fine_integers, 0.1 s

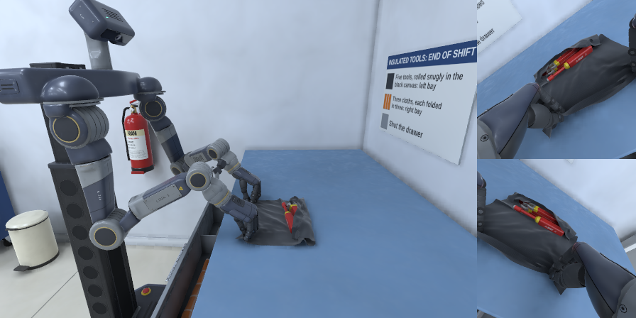R 489 -128 836, 4 13 -99, 100 0 4, 0, tips 15 42 125, 21 49 125, 4 49 125, -12 47 122, -27 49 109. L 490 64 836, 4 -12 -99, -100 0 -4, 0, tips 15 -39 126, 24 -49 125, 4 -49 125, -13 -47 122, -28 -49 109. Base. Camera 553 -802 1282, -11 95 -30, 99 11 -4
48853,-12847,83612,-21766,-21757,-1835,0,1535,4156,12502,2114,4884,12509,404,4883,12534,-1206,4734,12201,-2709,4936,10937,49007,6427,83610,21750,-21760,1698,0,1478,-3904,12606,2435,-4888,12528,372,-4918,12534,-1274,-4662,12176,-2796,-4893,10943,0,0,0

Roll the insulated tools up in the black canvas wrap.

48824,-12854,83379,-21754,-21739,-1793,4,1709,6333,11610,2013,3848,12065,459,4251,12268,-1251,4815,12197,-2713,4959,10934,48980,6417,83351,21742,-21732,1666,0,1738,-6617,11613,1970,-3566,11973,461,-4240,12235,-1272,-4734,12174,-2754,-4928,10940,-2,-1,-3
